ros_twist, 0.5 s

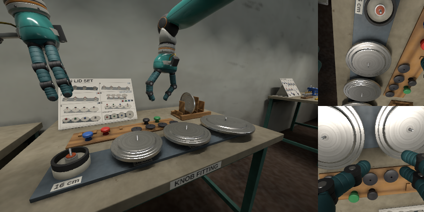R 579 -225 194, 0 7 -100, 1 100 7, 38, tips 0 -9 145, 12 46 147, -12 46 147. L 541 60 235, 1 -20 -98, 99 13 -1, 126, tips 0 75 145, 12 -74 147, -12 -74 147. Base. Head -24 14. Camera 192 -36 261, 89 -39 -24, -40 -92 0

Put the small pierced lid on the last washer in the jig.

right_twist: {linear: {x: 0.000, y: 0.000, z: 0.000}, angular: {x: 0.00, y: 0.00, z: 0.00}}
right_gripper: {position: 0.038}
right_thumb: {thumb_x: 0.000, thumb_y: 0.000, thumb_z: 0.000}
right_index: {index_x: 0.000, index_y: 0.000, index_z: 0.000}
right_middle: {middle_x: 0.000, middle_y: 0.000, middle_z: 0.000}
left_twist: {linear: {x: 0.000, y: 0.000, z: 0.000}, angular: {x: 0.00, y: 0.00, z: 0.00}}
left_gripper: {position: 0.126}
left_thumb: {thumb_x: 0.000, thumb_y: 0.000, thumb_z: 0.000}
left_index: {index_x: 0.000, index_y: 0.000, index_z: 0.000}
left_middle: {middle_x: 0.000, middle_y: 0.000, middle_z: 0.000}
cmd_vel: {linear: {x: 0.071, y: -0.093}, angular: {z: -0.004}}
head: {pan: 0.00, tilt: 0.00}
